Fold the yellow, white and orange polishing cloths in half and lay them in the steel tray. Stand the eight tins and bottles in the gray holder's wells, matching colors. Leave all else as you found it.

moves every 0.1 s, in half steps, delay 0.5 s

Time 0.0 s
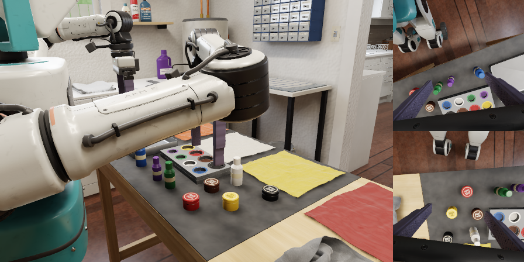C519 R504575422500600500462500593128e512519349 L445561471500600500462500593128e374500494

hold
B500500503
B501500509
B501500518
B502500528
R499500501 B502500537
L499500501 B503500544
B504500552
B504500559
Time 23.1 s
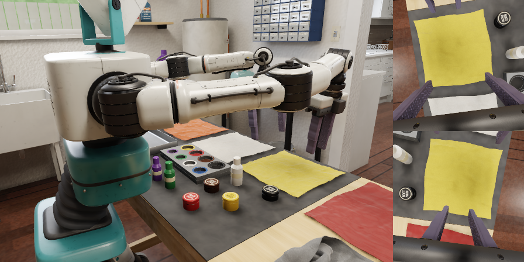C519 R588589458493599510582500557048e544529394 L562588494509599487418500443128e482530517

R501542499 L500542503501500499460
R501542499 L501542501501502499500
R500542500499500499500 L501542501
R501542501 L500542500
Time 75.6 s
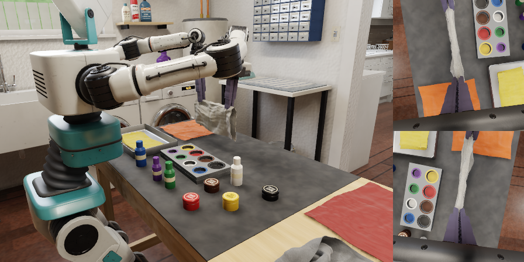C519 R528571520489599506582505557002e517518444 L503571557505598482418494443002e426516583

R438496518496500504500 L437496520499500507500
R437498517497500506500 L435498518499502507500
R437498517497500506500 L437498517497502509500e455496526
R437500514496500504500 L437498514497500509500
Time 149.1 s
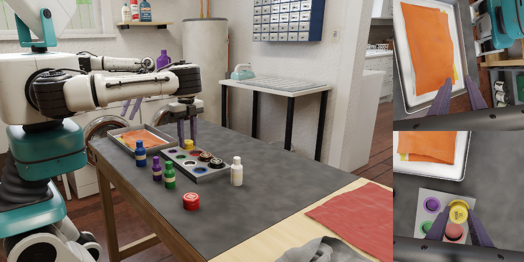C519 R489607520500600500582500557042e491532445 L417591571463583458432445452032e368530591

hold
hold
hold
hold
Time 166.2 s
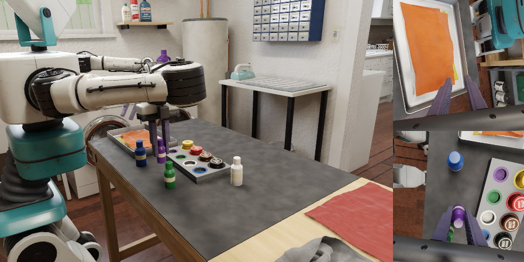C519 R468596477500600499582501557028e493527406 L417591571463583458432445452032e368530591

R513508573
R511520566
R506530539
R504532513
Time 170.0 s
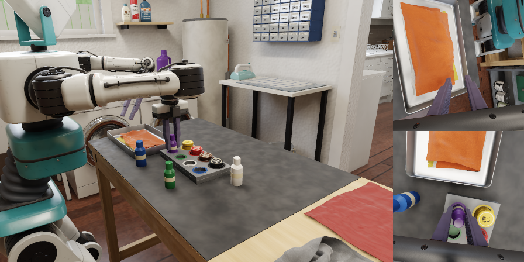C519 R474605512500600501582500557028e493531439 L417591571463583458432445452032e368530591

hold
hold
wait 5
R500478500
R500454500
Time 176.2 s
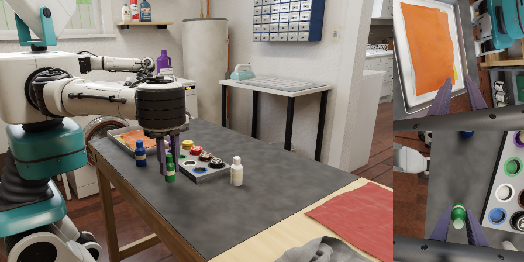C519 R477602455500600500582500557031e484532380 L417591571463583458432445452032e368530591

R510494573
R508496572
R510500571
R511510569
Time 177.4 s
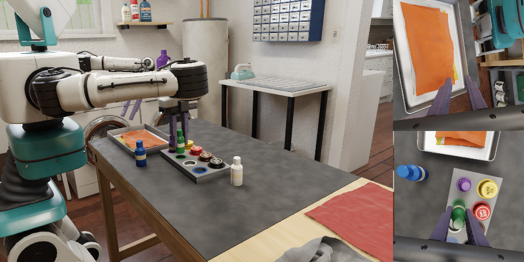C519 R482598497500600499582501557031e495529424 L417591571463583458432445452032e368530591

R500504500
R500506500
R500508500
R500508500
R499508501
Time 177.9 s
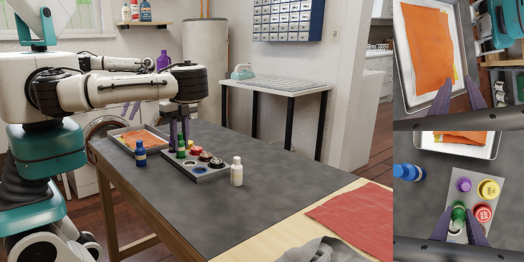C519 R483601497500600500582500557031e495530423 L417591571463583458432445452032e368530591

R499508501
R500508500
R500506500
R500506500
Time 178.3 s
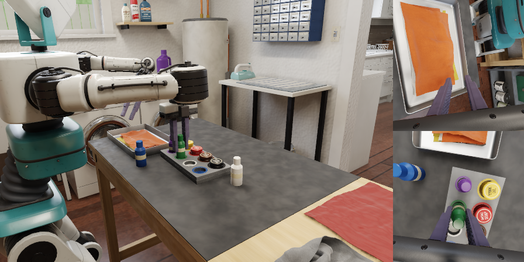C519 R483602497500600500582500557031e495531423 L417591571463583458432445452032e368530591

R500508500
R501508499
R501508499
hold
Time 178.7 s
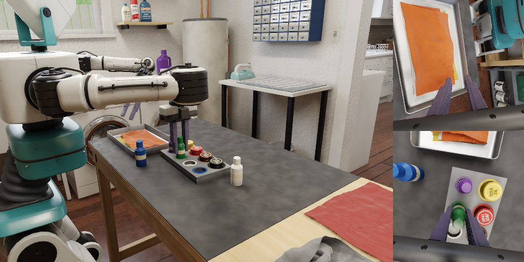C519 R483604497500600500582500557031e495531424 L417591571463583458432445452032e368530591

R500500500
hold
hold
hold
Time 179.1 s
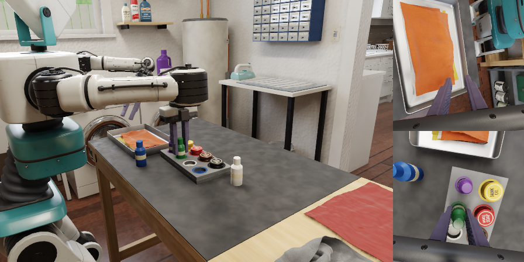C519 R483605497500600500582500557031e495532424 L417591571463583458432445452032e368530591

hold
hold
R501500499500500500512
hold
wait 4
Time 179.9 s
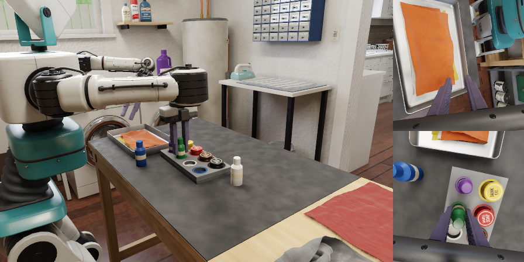C519 R483605497500600500582500557031e495532424 L417591571463583458432445452032e368530591

hold
hold
R499476501
R499450501
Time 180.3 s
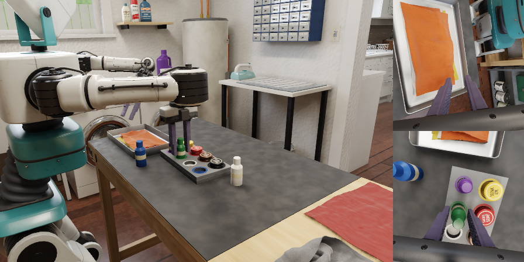C519 R483605497500600500582500557043e495532423 L417591571463583458432445452032e368530591

R499436501
R501434496500500500506
R514450483
R530472465500500500510
R550486448
R563494438
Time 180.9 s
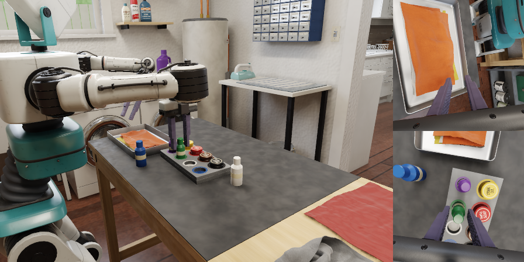C519 R482596497500600500582500557043e495528423 L417591571463583457432445452032e368530591

R567500442
R567502451
R567502453
R567502453e492500468
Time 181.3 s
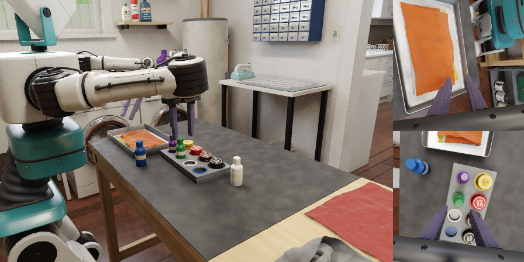C519 R487588492500600500582499557053e495526419 L417591571463583457432445452032e368530591

R567504453e492496473
R566506452
R563506444
R558510440
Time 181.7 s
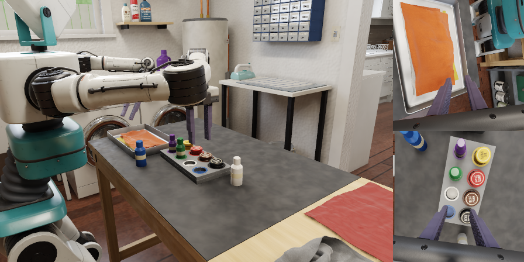C519 R502588480500600501582500557053e493527406 L417591571463583457432445452032e368530591

R550520445
R540534455
R523556470
R512572484
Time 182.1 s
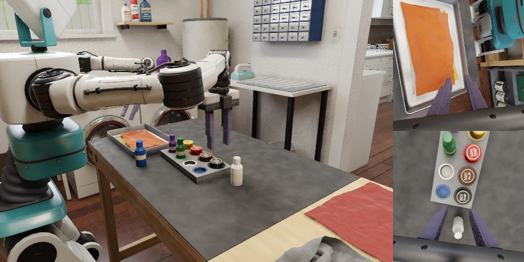C519 R517589469500600500582500557053e492527400 L417591571463583457432445452032e368530591

R506566494
R501546499
R500524500
hold
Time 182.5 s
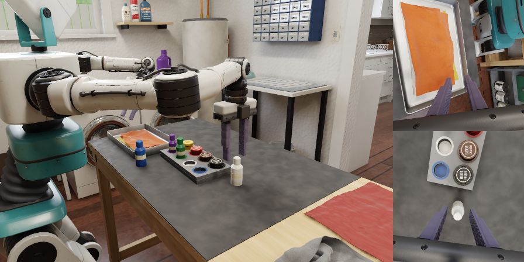C519 R528595458500600500582500557053e490530393 L417591571463583457432445452032e368530591

hold
hold
R500498500500500500497
hold
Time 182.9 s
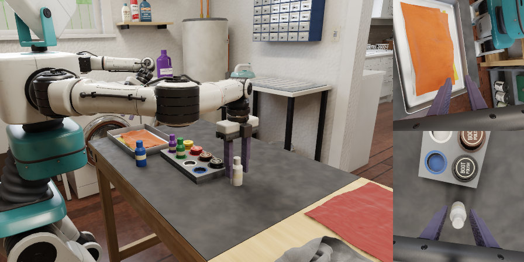C519 R529607457500600500582500557053e490534392 L417591571463583458432445452032e368530591

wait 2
R500500500500500500497
hold
R499502501500500500497
hold
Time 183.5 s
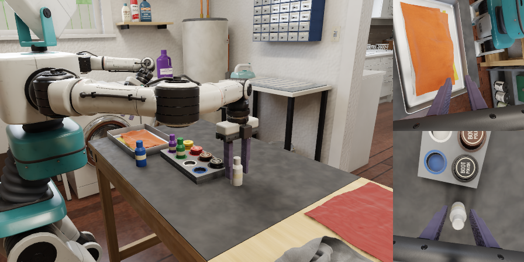C519 R529608457500600500582500557053e490535392 L417591571463583458432445452032e368530591

R500500500500500500497
hold
R500500500500500500497
R500500500
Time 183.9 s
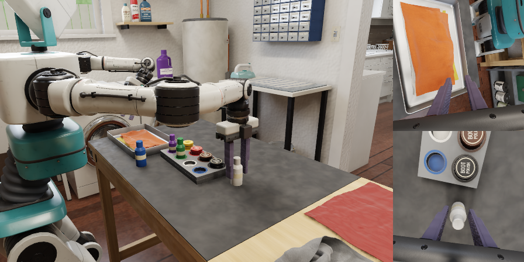C519 R529608457500600500582500557045e490535392 L417591571463583458432445452032e368530591

R500500500500500500497
hold
R500500500500500500497
hold
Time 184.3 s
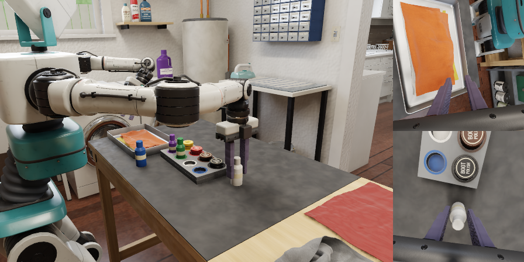C519 R529608457500600500582500557039e490535392 L417591571463583458432445452032e368530591

R500500500500500500497
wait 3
R500500500500500500497
hold
hold
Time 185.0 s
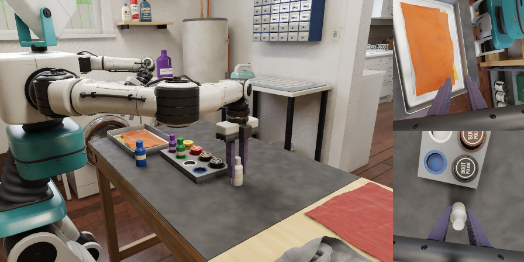C519 R529608457500600500582500557035e490535392 L417591571463583458432445452032e368530591

R500482500
R500464500
R497454500
R489450503499500501500
R466458512e499480499
R444468521
R437480525
R441490532
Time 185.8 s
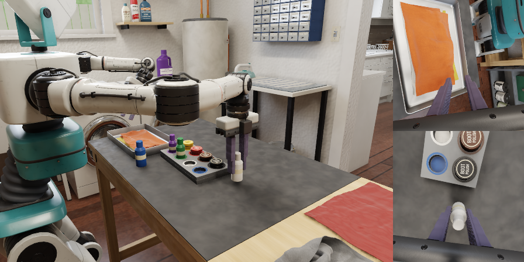C519 R528603457500600500582500557034e490534392 L417591571463583458432445452032e368530591

R444496538
R443496539
R444498541
R446498545
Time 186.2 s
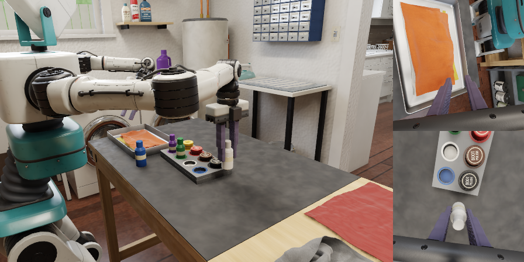C519 R519594460500600500582500557034e489530392 L417591571463583457432445452032e368530591

R447500549
R449504553501500501500e512492545
R454512550
R464518540
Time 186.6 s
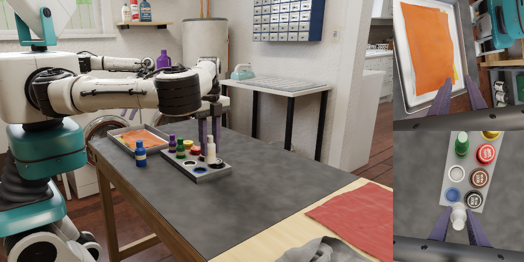C519 R507593468500600499582500557034e490530394 L417591571463583458432445452032e368530591

R482526522
R496530507
R500518500
R500504500
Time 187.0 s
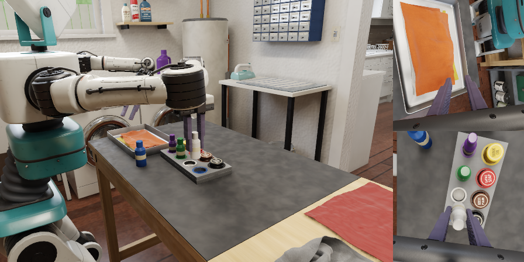C519 R495594479500600500582500557034e493529403 L417591571463583458432445452032e368530591

hold
R500500500
hold
R500502500
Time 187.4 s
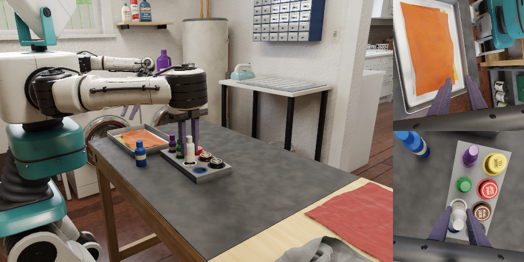C519 R491599483499600500582501557034e494530408 L417591571463583458432445452032e368530591

R500506500
R500508500
R500508500
R500508500
R500508500
R500510500
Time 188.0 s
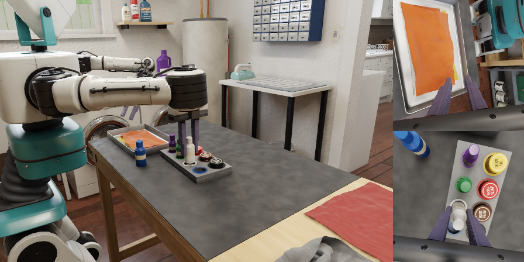C519 R491600483500600500582500557034e494531408 L417591571463583458432445452032e368530591

R500510500
R500508500
R500508500
R500508500
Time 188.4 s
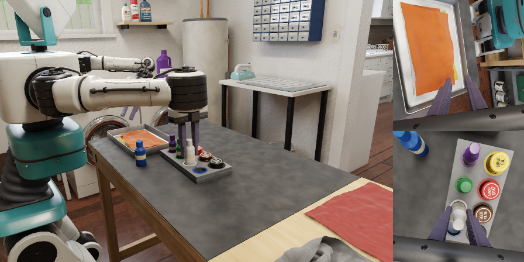C519 R491602483499600500582500557034e494532408 L417591571463583458432445452032e368530591

R500508500
R500510500
R500500500
hold
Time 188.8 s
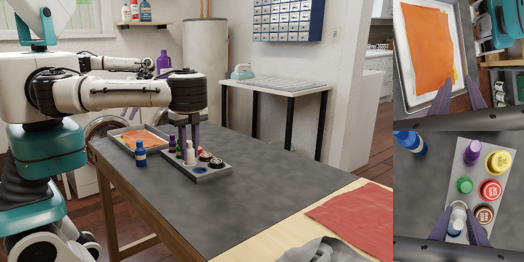C519 R491604483500600500582500557034e494532408 L417591571463583458432445452032e368530591

hold
hold
hold
hold
R500500500500500500512
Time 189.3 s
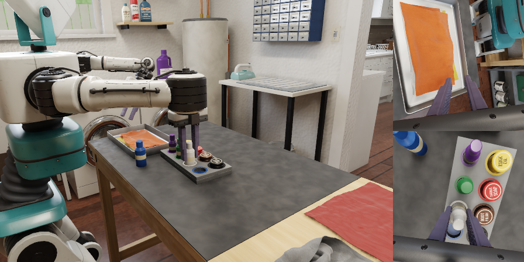C519 R491604483500600500582500557035e494533408 L417591571463583458432445452032e368530591

hold
hold
hold
hold
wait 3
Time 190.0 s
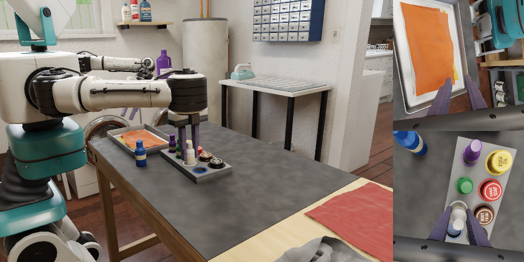C519 R491604483500600500582500557034e494533408 L417591571463583458432445452032e368530591

R500476500
R500450500
R500432500
R499426499500500500503
R490440502
R476460508500502500507
R445476517
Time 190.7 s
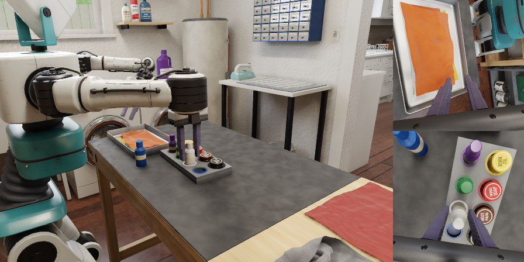C519 R491602483500600500582500557046e494532408 L417591571463583458432445452032e368530591

R417486523
R409494526e502482547
R410500527
R410504527
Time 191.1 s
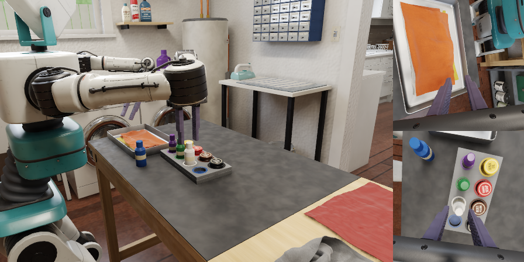C519 R490588483500600500582500557046e494527408 L417591571463583458432445452032e368530591

R409508526
R417512523
R431518520
R452532515
